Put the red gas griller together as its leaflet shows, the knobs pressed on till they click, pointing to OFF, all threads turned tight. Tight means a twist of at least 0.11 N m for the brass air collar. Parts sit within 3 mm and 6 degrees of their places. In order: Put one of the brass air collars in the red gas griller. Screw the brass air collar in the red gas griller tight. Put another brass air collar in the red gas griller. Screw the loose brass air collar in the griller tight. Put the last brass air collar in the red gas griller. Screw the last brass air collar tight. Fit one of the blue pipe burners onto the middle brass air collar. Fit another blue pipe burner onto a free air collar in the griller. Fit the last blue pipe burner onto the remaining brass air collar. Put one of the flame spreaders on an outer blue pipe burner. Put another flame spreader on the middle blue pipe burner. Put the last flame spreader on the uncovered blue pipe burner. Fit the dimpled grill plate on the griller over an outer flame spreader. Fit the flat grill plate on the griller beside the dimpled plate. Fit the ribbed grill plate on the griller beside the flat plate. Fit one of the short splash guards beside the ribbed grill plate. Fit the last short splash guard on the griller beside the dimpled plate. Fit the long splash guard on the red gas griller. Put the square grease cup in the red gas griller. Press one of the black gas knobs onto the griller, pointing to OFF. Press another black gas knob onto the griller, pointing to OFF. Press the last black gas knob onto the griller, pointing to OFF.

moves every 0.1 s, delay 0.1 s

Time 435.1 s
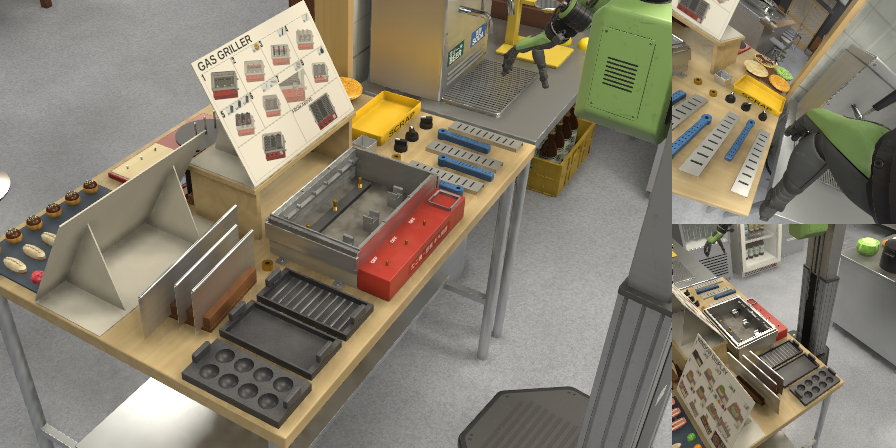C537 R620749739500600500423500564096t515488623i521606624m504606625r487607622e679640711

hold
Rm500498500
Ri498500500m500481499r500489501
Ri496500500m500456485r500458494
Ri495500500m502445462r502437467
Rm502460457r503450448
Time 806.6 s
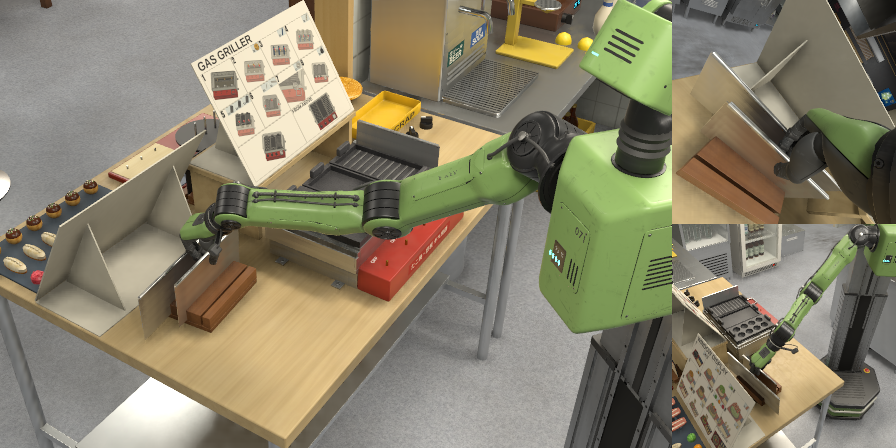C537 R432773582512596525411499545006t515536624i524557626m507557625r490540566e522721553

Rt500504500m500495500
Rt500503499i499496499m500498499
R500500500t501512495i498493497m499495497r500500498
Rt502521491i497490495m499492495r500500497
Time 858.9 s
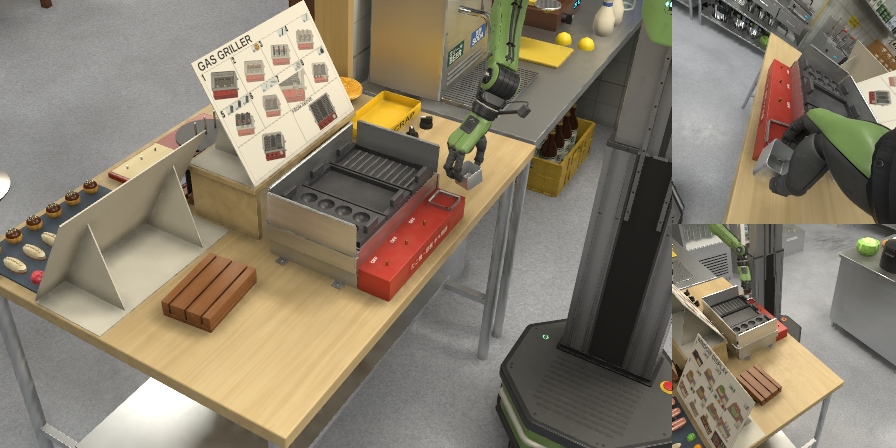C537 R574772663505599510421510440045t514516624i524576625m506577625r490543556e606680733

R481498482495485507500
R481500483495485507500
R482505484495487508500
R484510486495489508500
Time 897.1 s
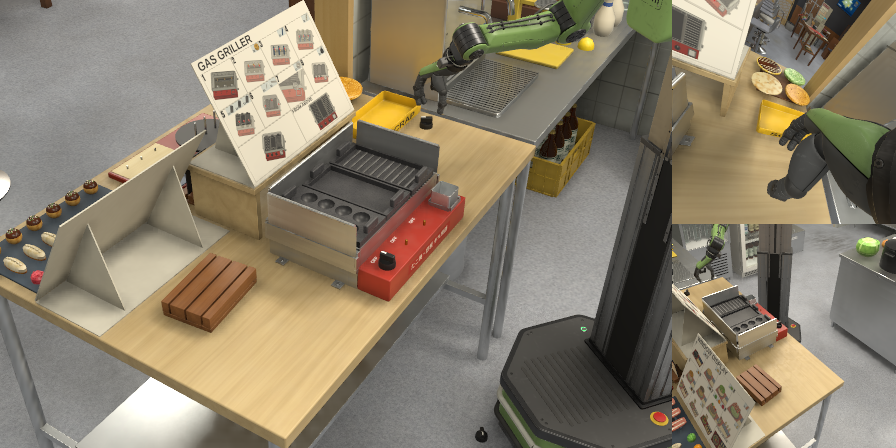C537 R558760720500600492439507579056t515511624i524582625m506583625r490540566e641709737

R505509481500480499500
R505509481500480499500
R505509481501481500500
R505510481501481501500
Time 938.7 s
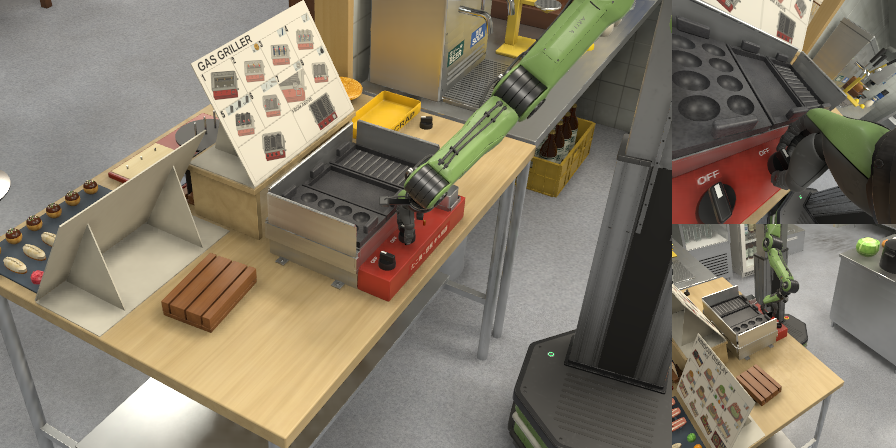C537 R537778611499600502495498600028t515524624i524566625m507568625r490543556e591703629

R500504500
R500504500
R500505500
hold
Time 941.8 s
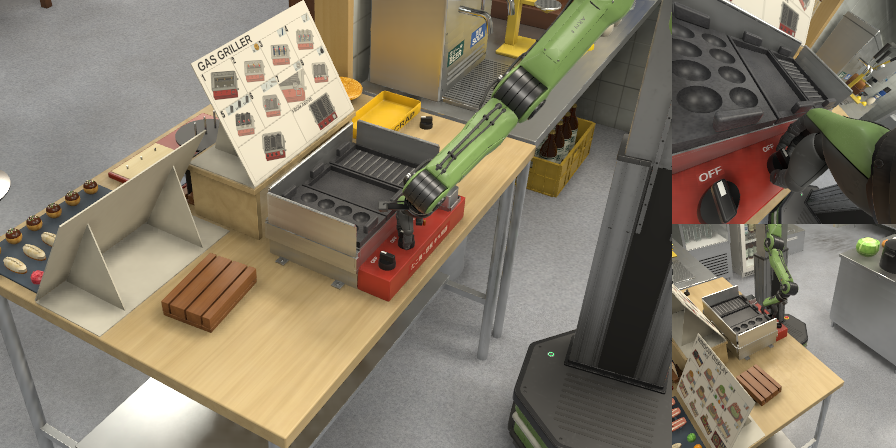C537 R537781611500600500496500600028t517525624i524567625m506568625r490543556e591702626

R501498500
R501500500t500520494i498490497m500489496
R501500500t500507499i499497499m500496499
Rt500499500i500501500m500501500
R501500500500500500500t500498500i500502500m500502500
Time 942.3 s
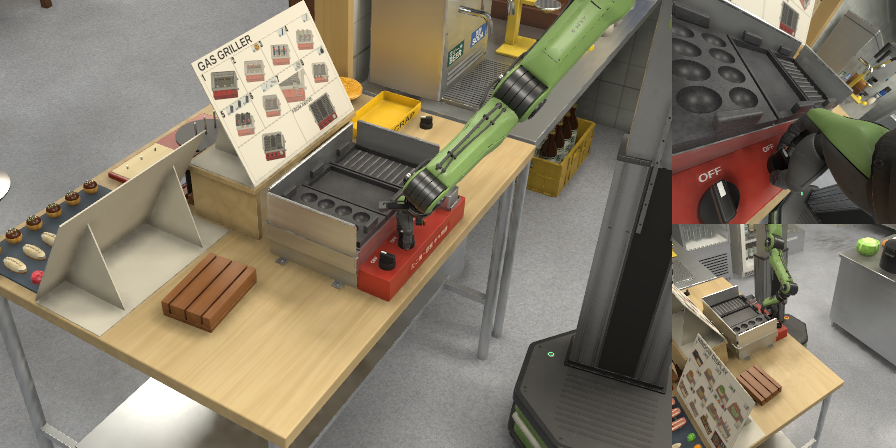C537 R537782611500600500496500600029t517523625i524567625m506568625r490543556e591702626

Rt500498500i500503500m500504500
Rt500497500i500504500m500504500
Rt499491499i500510500m500509500r500498504
R500500500t499493500i500508500m500507500r500497506
Rt499497500r500497507
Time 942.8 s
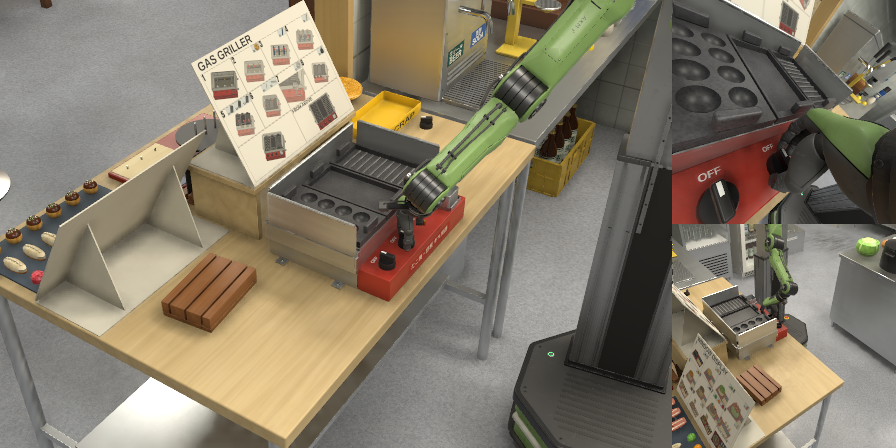C537 R537782611500600500496500600041t516518625i524573625m506574625r490543557e591702626

Rr500499505
R500497499t499499500i500502500m500502500r500500504
R499484499502499500500
R498470500504498500500
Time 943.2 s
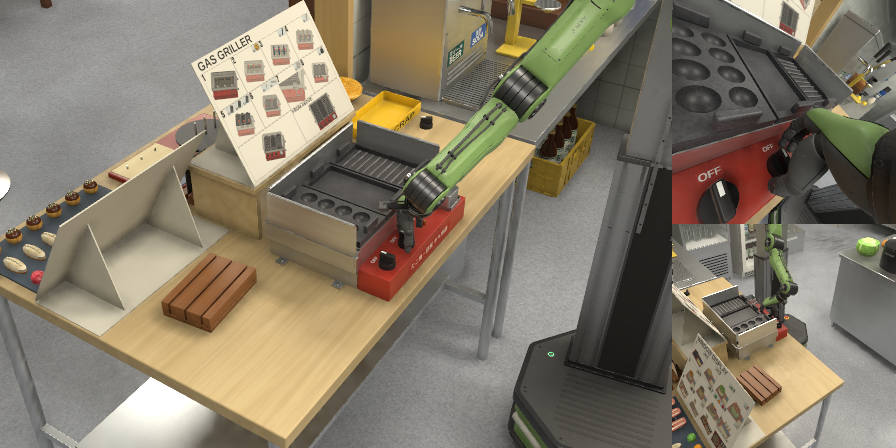C537 R537781611500600500496500600049t515514624i524578625m506579626r490540564e591702626

R495458502505494499500
R492453504504489498500
R490460505503485499500
R491470505501482500500
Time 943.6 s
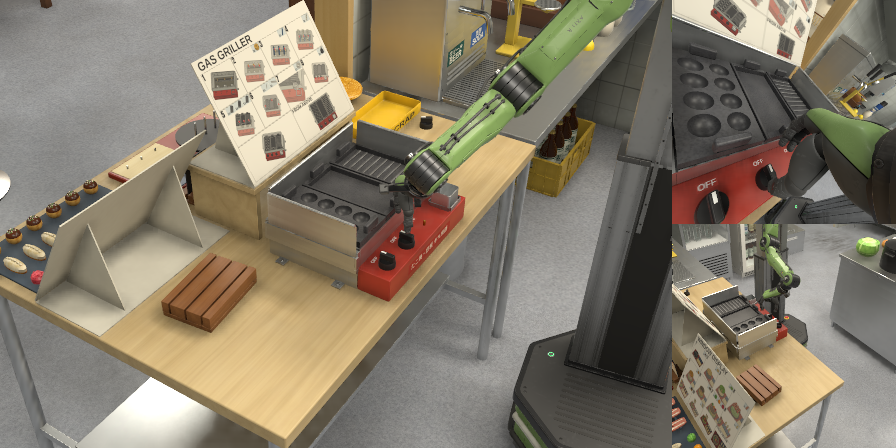C537 R535765612500600505487495599052t515513624i524580625m506580626r490540566e590702634

R492478505500481501500
R492481504500481502500
R492483504500481503500
R492482504501481503500
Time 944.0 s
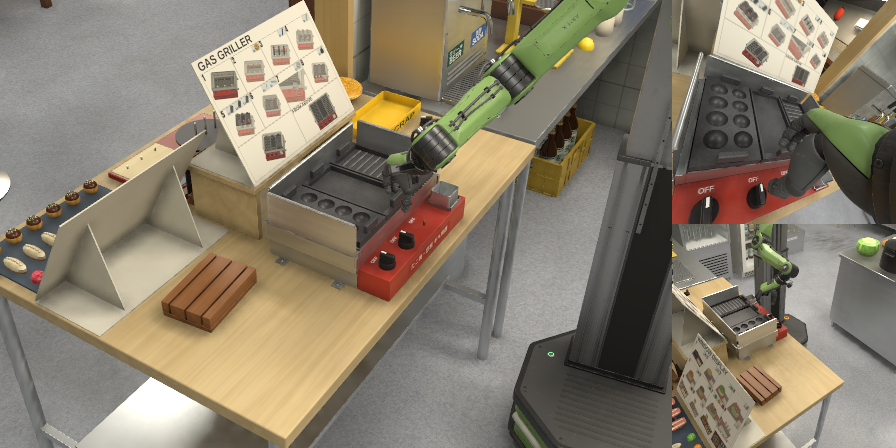C537 R531755614497600506462493592052t515513624i524580625m506580626r490540566e588702645

R492480503502481502500
R492479502503483502500
R496486502503489501500
R499495501
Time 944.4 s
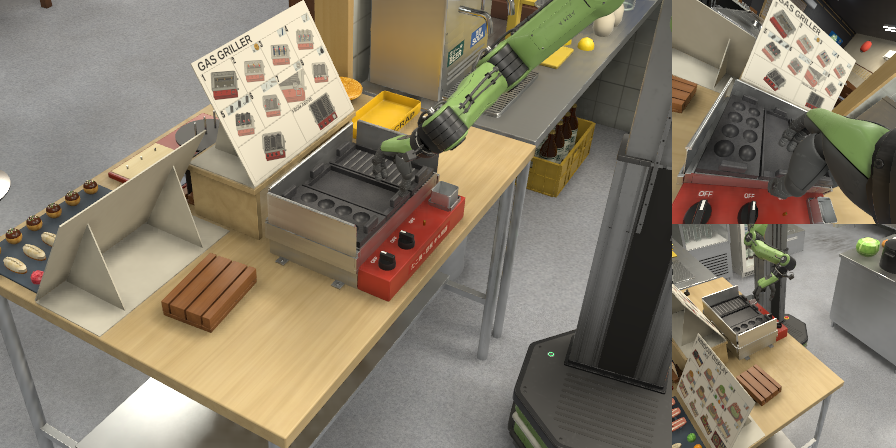C537 R527747615492599507439489578052t515513624i524580625m506580626r490540566e586700655

hold
hold
hold
hold
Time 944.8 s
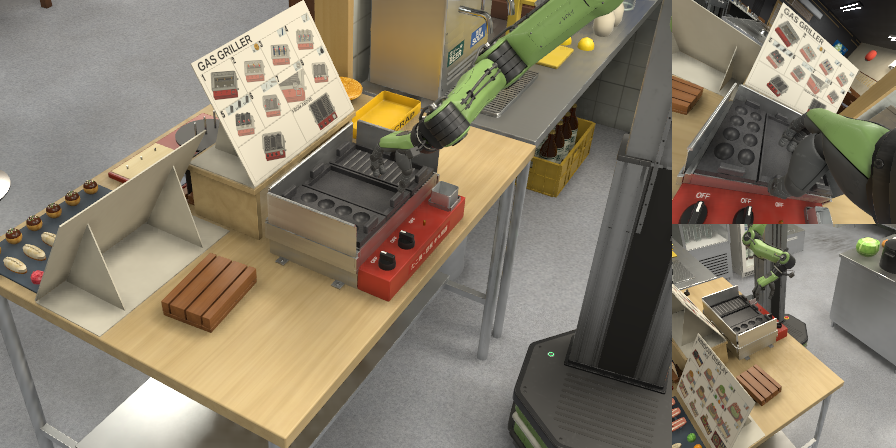C537 R527745615491599508436488576052t515513624i524580625m506580626r490540566e586699656

B500500495
B500500486
B500500474
R500500501 B500500463
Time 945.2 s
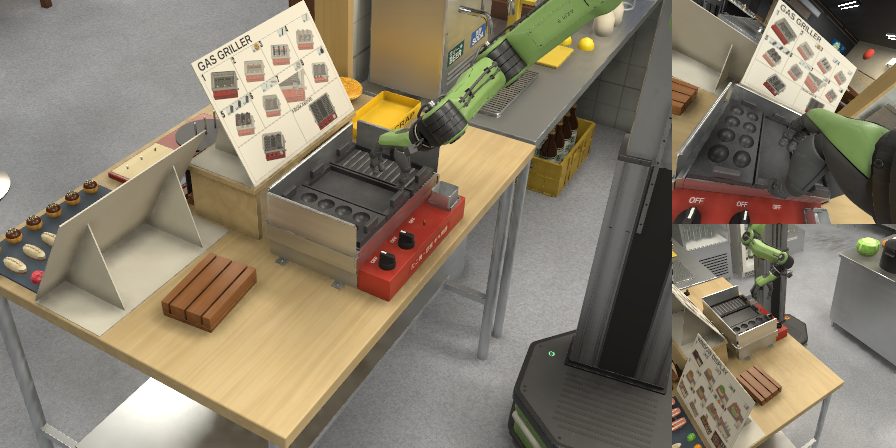C537 R526745618491599509437488577052t515513624i524580625m506580626r490540566e586699657

B500500454
B500500445
R500500501 B500500438
B500500432
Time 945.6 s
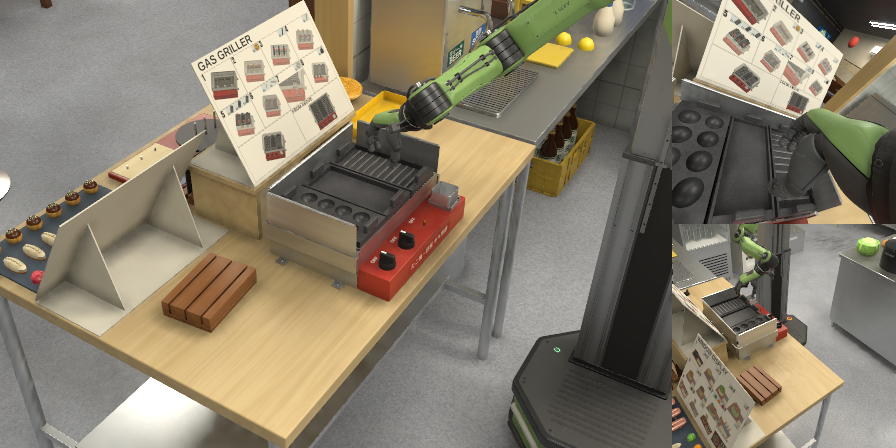C537 R524745643493599510449488585052t515513624i524580625m506580626r490540566e589699671

B500500426
B500500422
B500500418
B500500418
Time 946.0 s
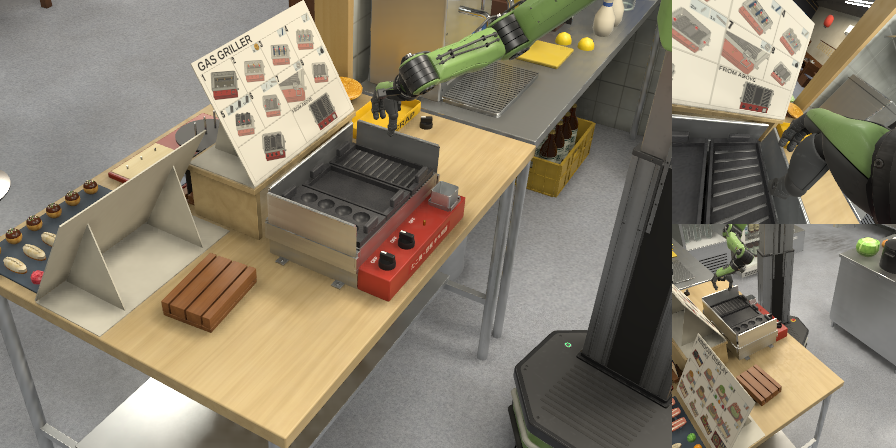C537 R527746679495599511469488594052t515513624i524580625m506580626r490540566e596699692

B500500418
B500500419
B500500422
B500500426
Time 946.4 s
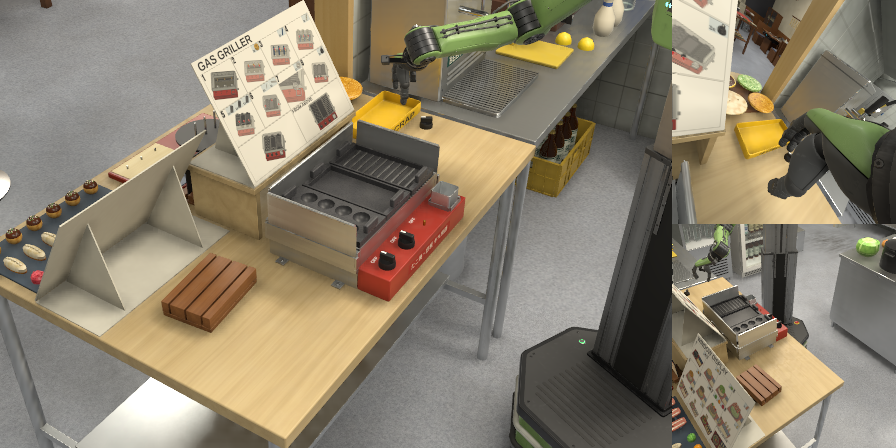C537 R540746717498599512493488599052t515513624i524580625m506580626r490540566e610699713

B500500433
B500500439
B500500447
B500500456
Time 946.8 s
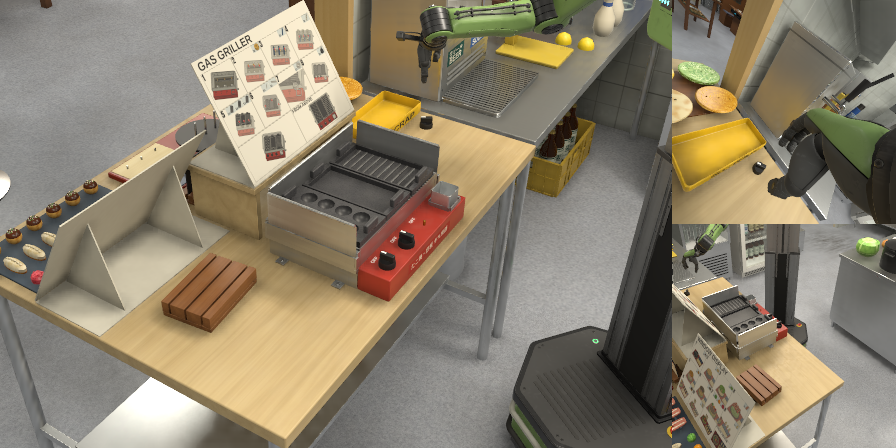C537 R557746745500599512512488599052t515513624i524580625m506580626r490540566e625699728

B500500466
R500499499 B500500476
B500500486
R499499499
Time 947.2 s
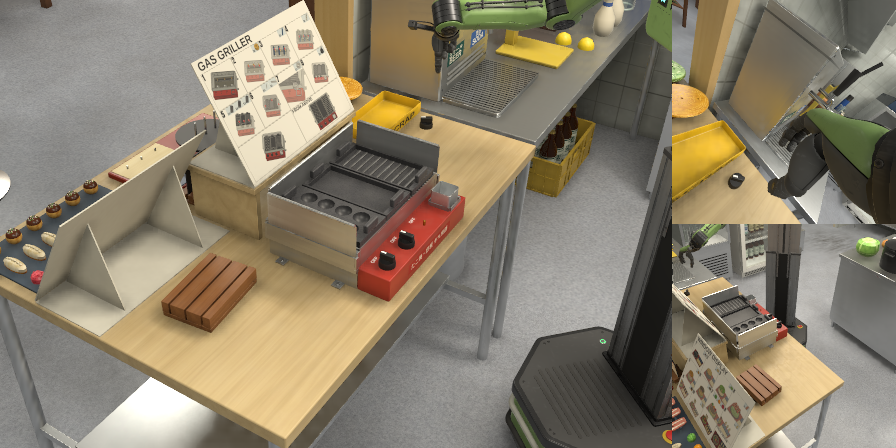C537 R567745756501599512521488597052t515513624i524580625m506580626r490540566e634699734

hold
R500500499
hold
hold
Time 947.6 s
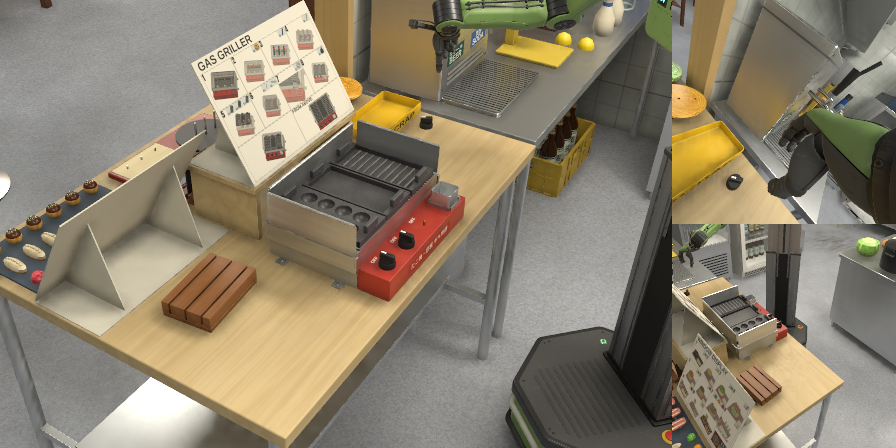C537 R567745757501599512521488597052t515513624i524580625m506580626r490540566e635699734

hold
R499510503499493499500
R497520506499485497500
R497523508499482496500
R496520508499482497500
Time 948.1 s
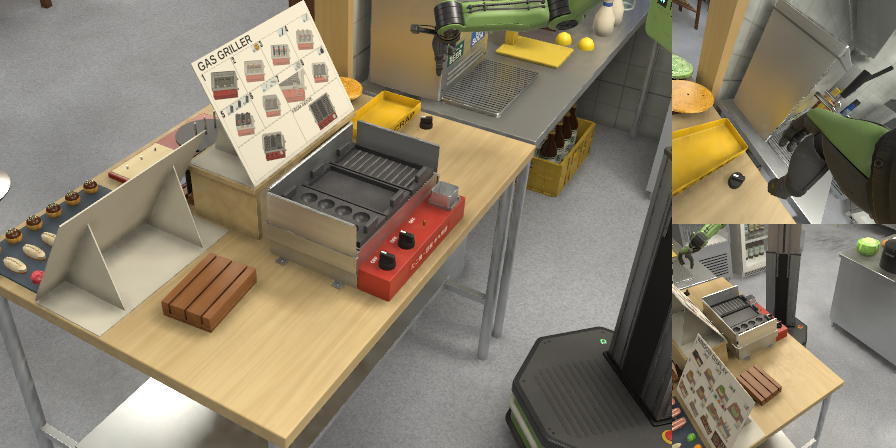C537 R566749758502599511511489599052t515513624i524580625m506580626r490540566e637700735

R496518507500482497500
R496517506500482498500
R497517506500482499500
R497519507500482499500
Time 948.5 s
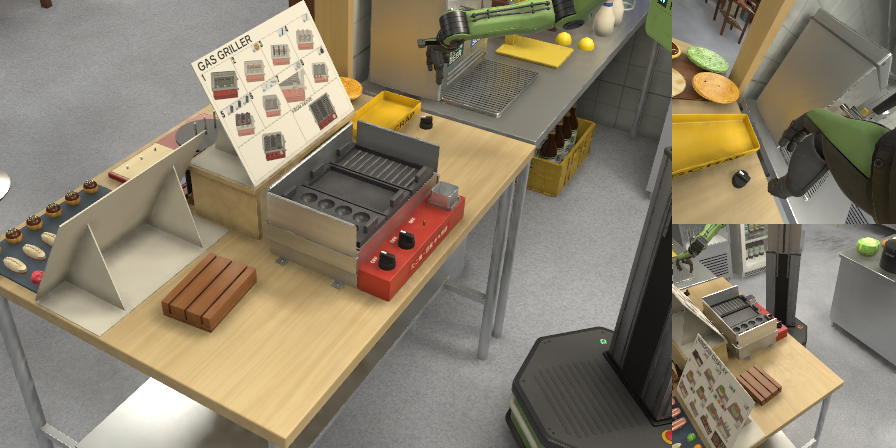C537 R565758761504599511484489598052t515513624i524580625m506580626r490540566e641700736

R497522507500482500500
R498526507499483502500
R499533506497485503500
R499538505496487502500
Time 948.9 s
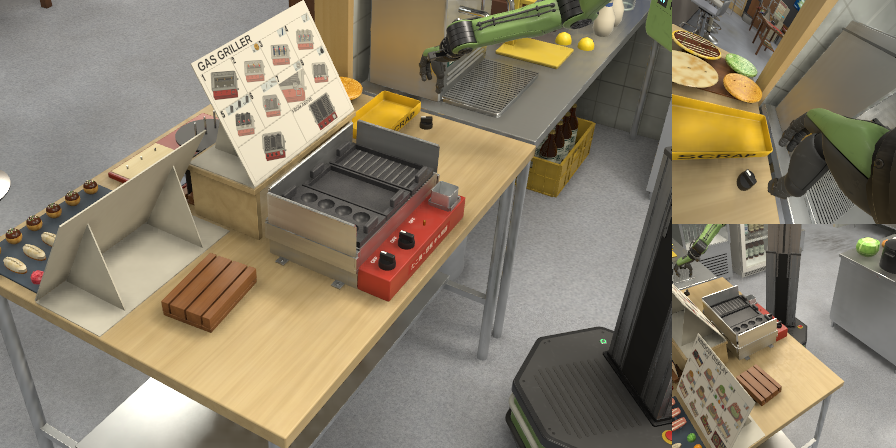C537 R563767764501599512459490591052t515513624i524580625m506580626r490540566e645700738

R499538504496491501500
R499534502496495500500
R499521501
hold
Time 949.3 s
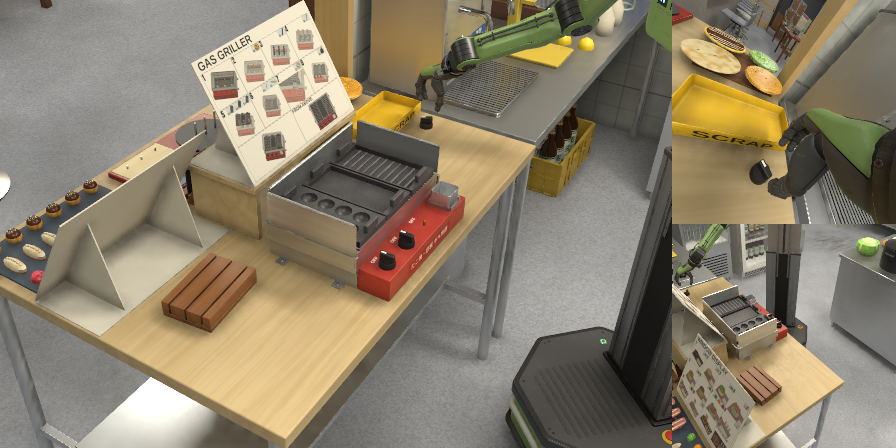C537 R563783766499600506447494585052t515513624i524580625m506580626r490540566e644704733

hold
R501499500
hold
hold
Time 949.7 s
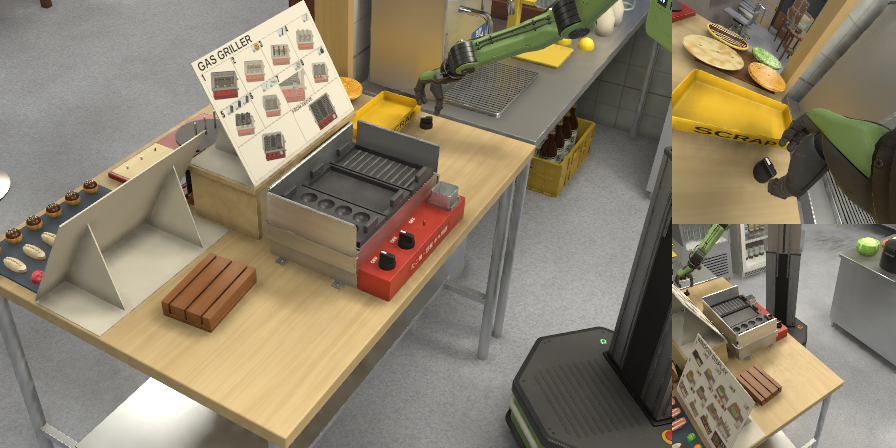C537 R563784766499600505447495585052t515513624i524580625m506580626r490540566e643704732

R498513501498501500500
R496525501496502499500
R496529500496500499500
R497523500498496499500t500505500i500496500m500495500
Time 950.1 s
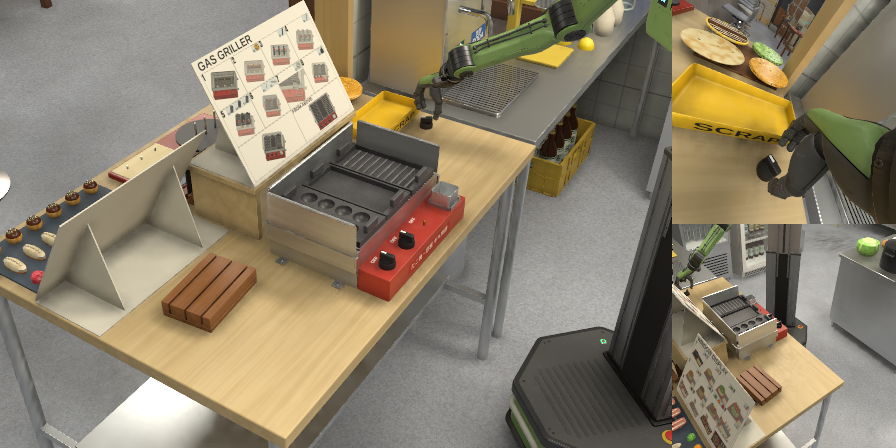C537 R562788766499600503448497585052t515513624i524580625m506580626r490540566e638705729

R500515500499496499500t500513500i500488500m500488500
R501506500500498500500i500488500m500488500
Rt500511500i500489500
Rt500498500m500499500
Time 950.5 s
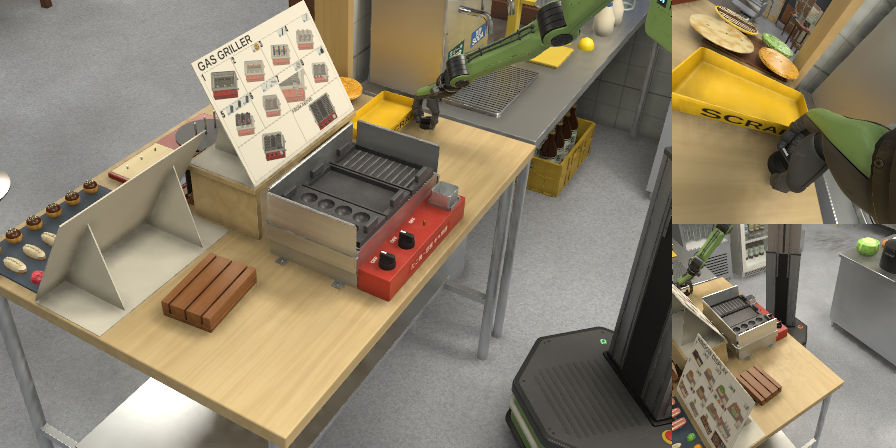C537 R561797766500600500444500583032t515523625i524570625m506570626r490540566e632706724

Rt501508498i499497499m500495498
Rt502518495i498494498m500491497r500500497
Rt502520495
Rt501517496i499493498r500500497
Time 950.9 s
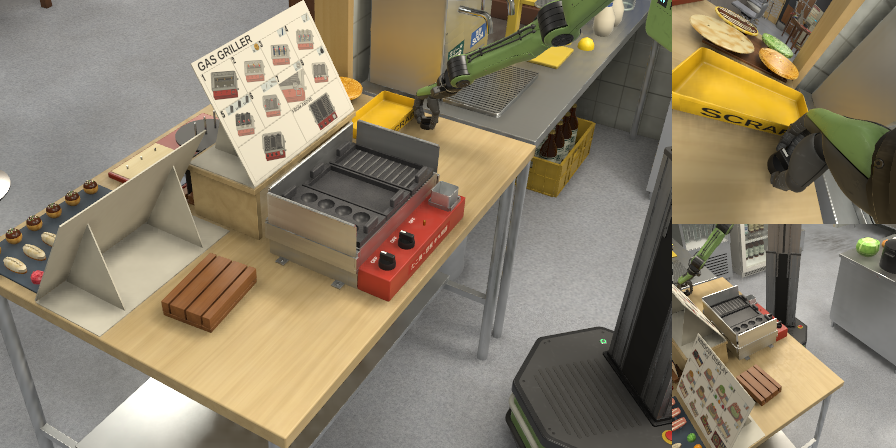C537 R562797766500600500444500583030t515524624i524568626m506569625r490540565e632706724

Rt501518496i499491498m499490497r500500497
Rt501518495
R500494500t501519495i499490498r500500497
R500484500502501500500m500489496r500501497
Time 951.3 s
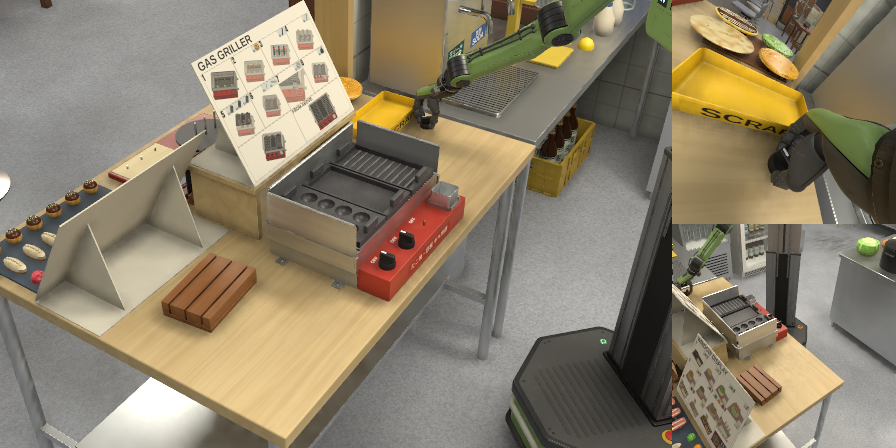C537 R562797766500600500444500583029t515524624i524568625m506569626r490540561e632706724

R501474499503502500500t501520494i499490497
R501468497504503500500r500501498
R502465494504505499500t502522494i498490497m500488496r500501498
R503464492504507498500t502524493i498489497
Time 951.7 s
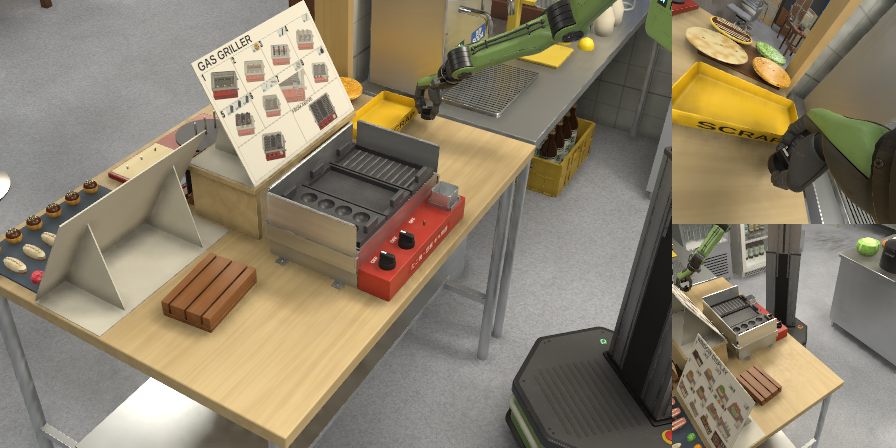C537 R562787766500600504447497584028t515524624i524567625m506568625r490541558e640705730

R504467490503510496500r500501499
R504470488502512495500
R505471487502514496500t502525492m499487495
R507473486501516497500
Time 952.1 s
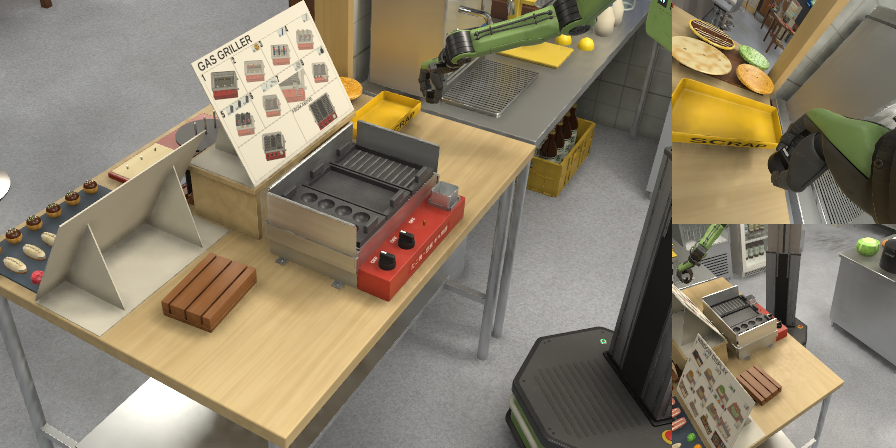C537 R564773762505600508458495591028t515524624i524567625m506568626r490543556e643703734

R508475485500517499500
R509477483500517501500
R509477483500517503500
R510477484501517504500
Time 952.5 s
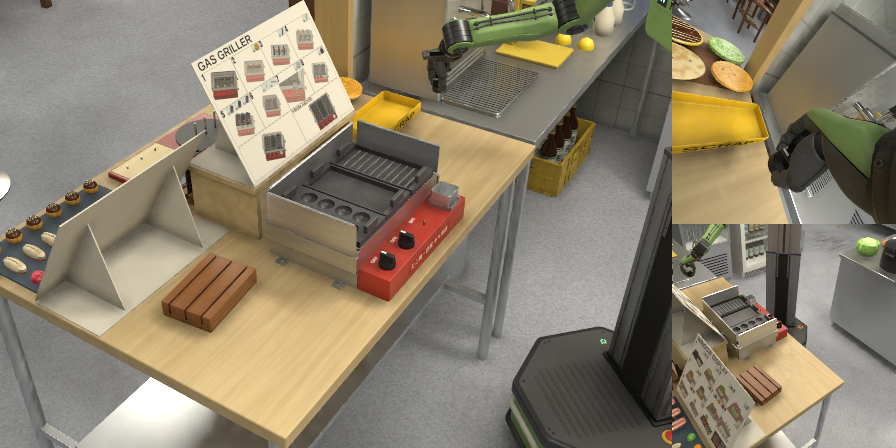C537 R567762756508599508481494598028t515525624i524567625m506568625r490543556e642703734

R510475484501517505500
R510472484502516504500
R507477488502512503500
R503488495501506501500
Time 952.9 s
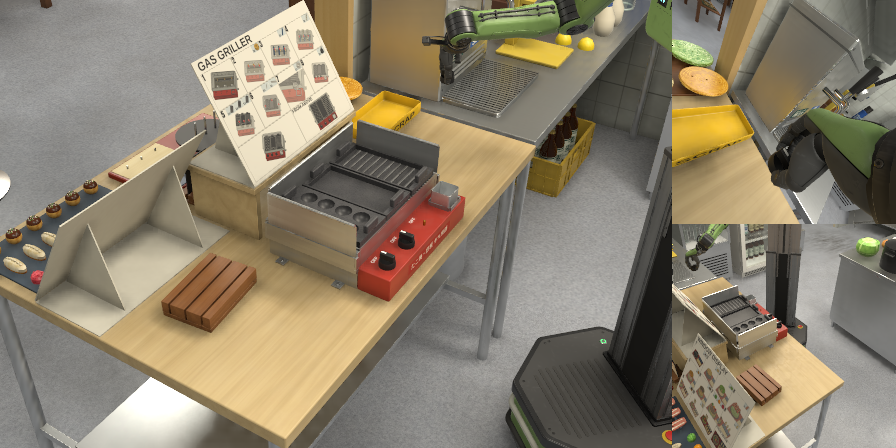C537 R571751749503600509505491599028t515525624i524567625m506568625r490543556e642703734

hold
R499500500
hold
B500500502
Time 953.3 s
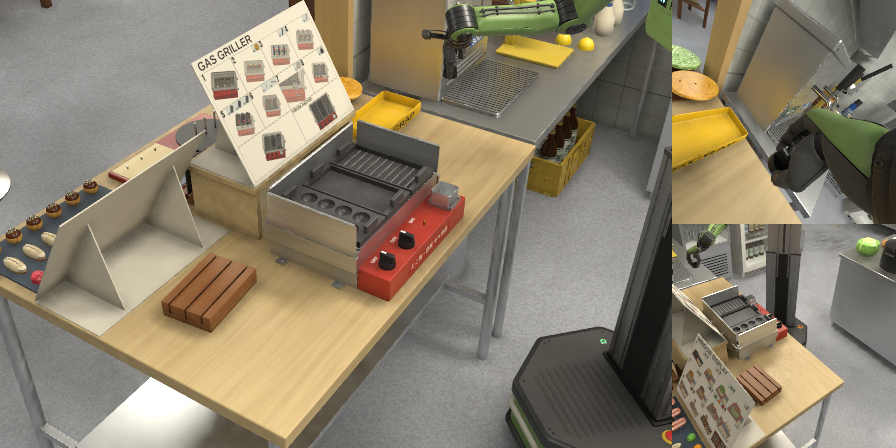C537 R572748748503600509511490599028t515525624i524567625m506568625r490543556e641702734

B500500510
B500500522
R499500499 B500500535
B500500545
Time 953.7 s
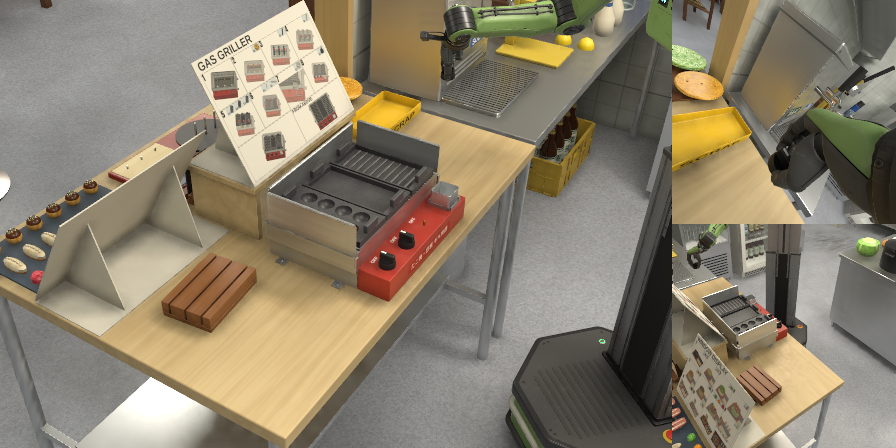C537 R569748744502600509508491599028t515525624i524567625m506568625r490543556e639702732

B500500555
Rt501524493 B500500563
R500499499500500500500 B500500570
B500500575
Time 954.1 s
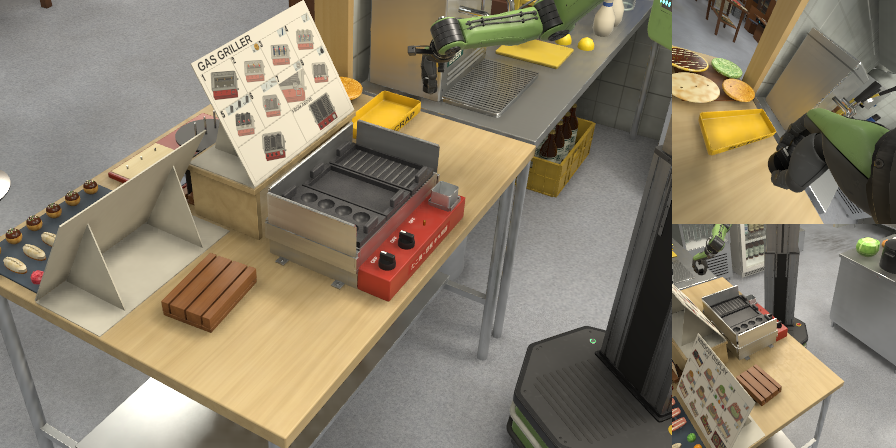C537 R555748724501600509492491599028t515525624i524567625m506568625r490543556e626702723

B500500579
R500500499 B500500581
B500500581
B500500579
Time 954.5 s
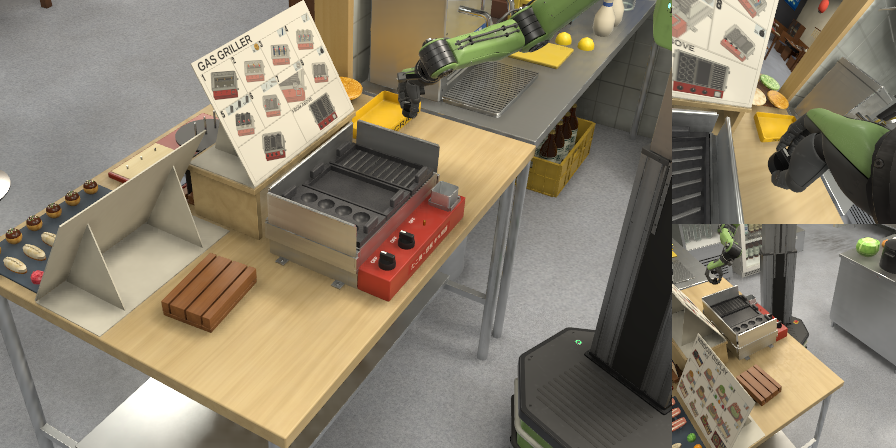C537 R541748692499600509470491595028t514525624i524567625m506568625r490543556e610702706

B500500576
B500500571
B500500565
B500500556
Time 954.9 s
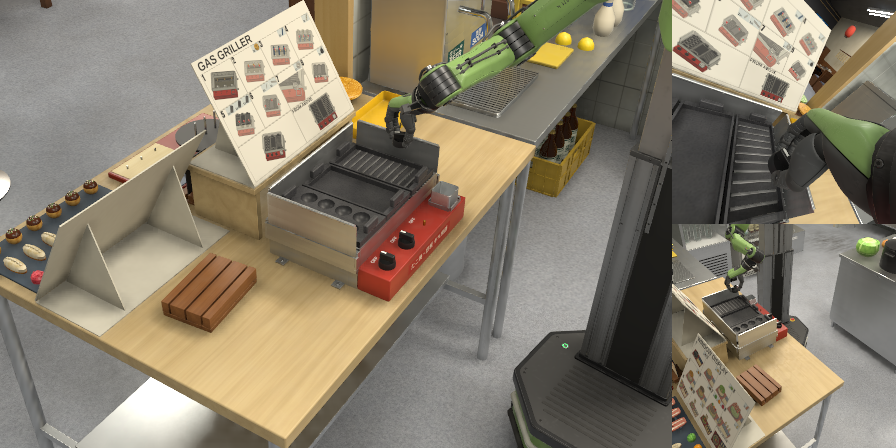C537 R534748657497600509450491586028t514525624i524567625m506568625r490543556e598702687

B500500546
B500500535
R500500501 B500500525
B500500513
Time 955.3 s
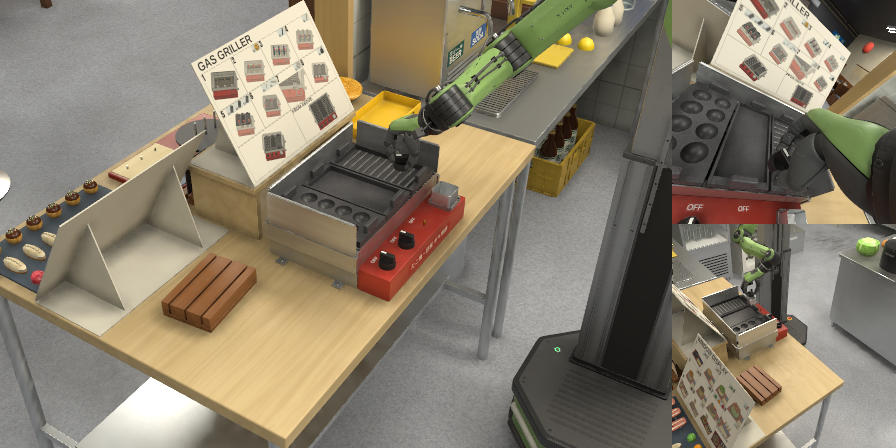C537 R534748635496600508438491578028t514525624i524567625m506568625r490543556e593702674

R500500501
hold
hold
hold
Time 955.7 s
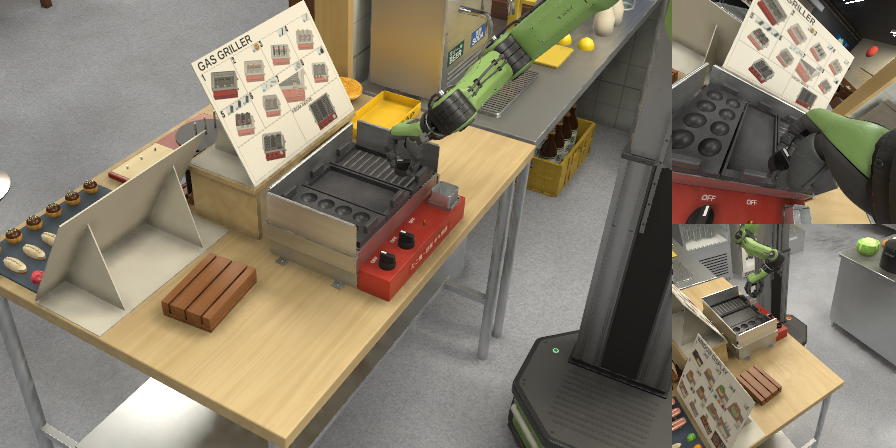C537 R534748632495600508436491576028t514525624i524567625m506568625r490543556e593702672

hold
R507507499498507500500
R515515498496514500500
R520518497495516501500
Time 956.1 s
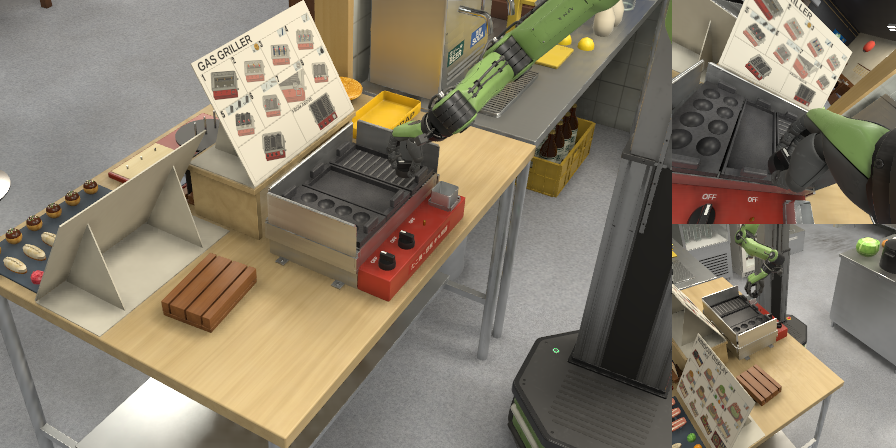C537 R536750632496600507442492581028t514525624i524567625m506568625r490543556e593703671

R522517497494515504500
R524517497493514505500
R525518497493515505500
R523520498494516504500
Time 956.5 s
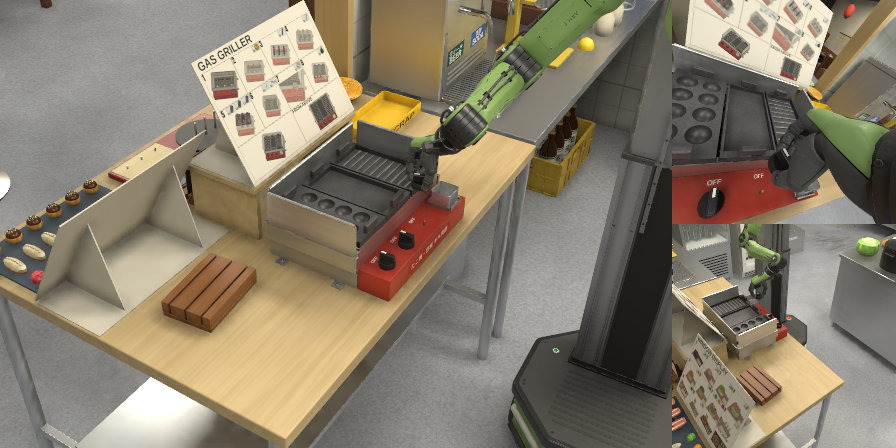C537 R545757630491600498461498592028t514525624i524567625m506568625r490543556e599708670

R520522497495516502500
R516526497498516499500
R511528496501515495500
R506529497504513492500
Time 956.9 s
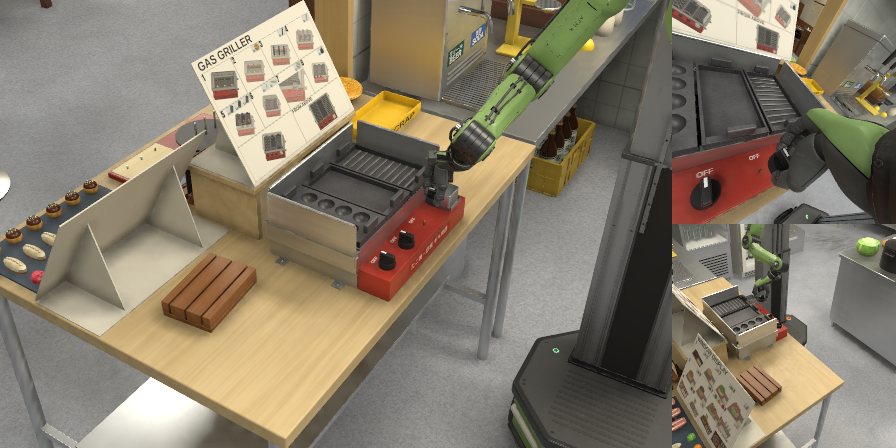C537 R553768629489599496484502599028t514525624i524567625m506568625r490543556e605712667

R503526498505511491500
R501516499504507494500
Ri498488496
hold
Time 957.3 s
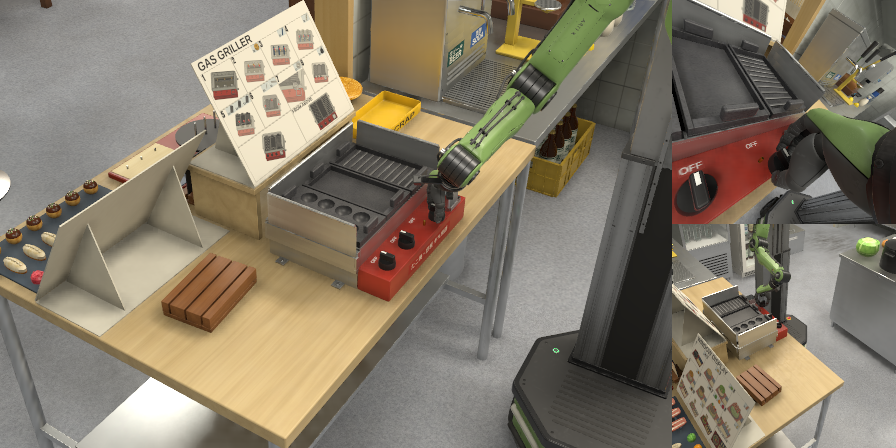C537 R555776629498600503497497600028t514525624i524567625m506568625r490543556e604713655

R501499500
hold
hold
hold
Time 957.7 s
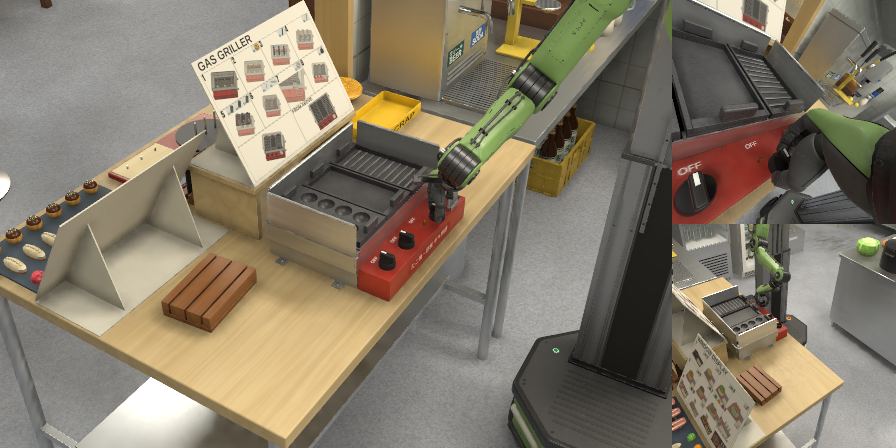C537 R555776629499600503497497600028t514524624i524567625m506568625r490543556e604713655

R500500499
hold
hold
hold
R493501500
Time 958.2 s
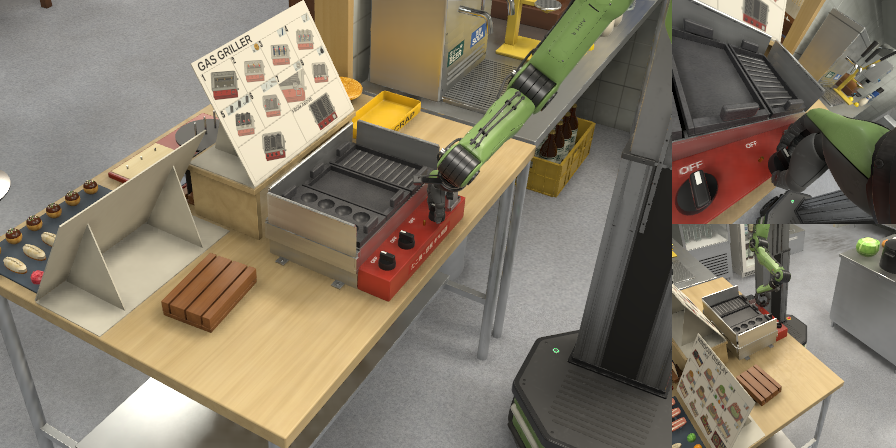C537 R555776629499600503497497600028t514524624i524567625m506568625r490543556e604713655

R486502500
R483502500
R486502500500499500500
R492502500
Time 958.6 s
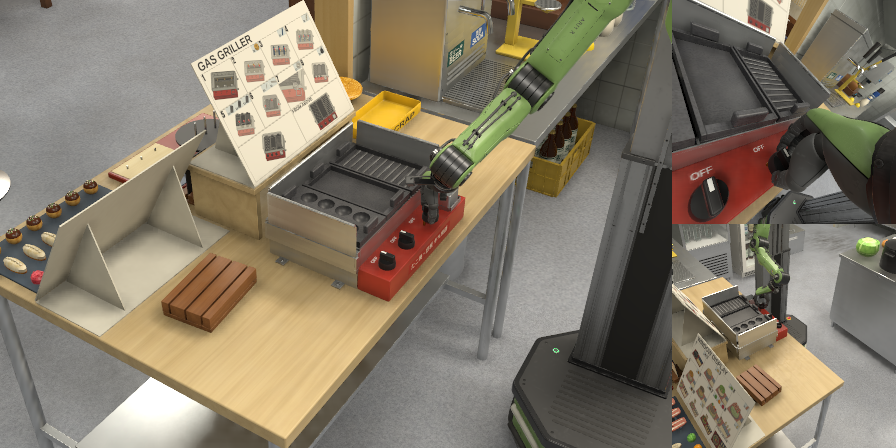C537 R550777629499600503497497600028t514524624i523567625m506568625r490543556e602712652

R498503500500500500500
R500504500
R501504500499500500500
R500504500
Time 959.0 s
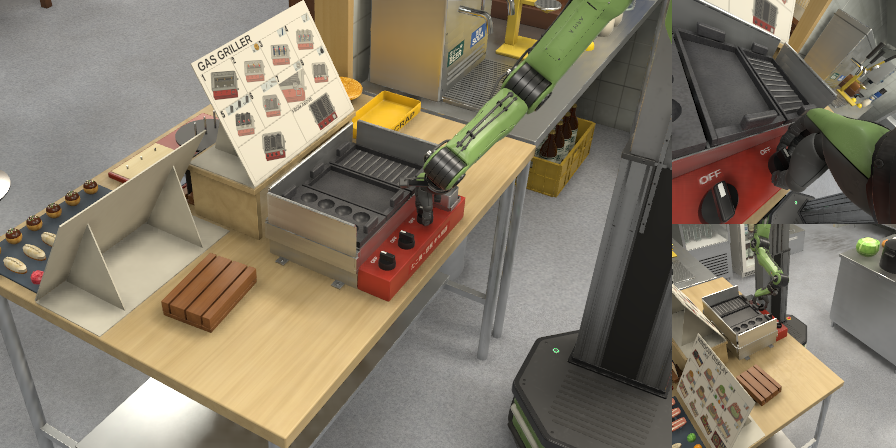C537 R548778629499600502497498600028t514524624i524567625m506568625r490543556e600711651

R500504500
hold
R501501499
hold
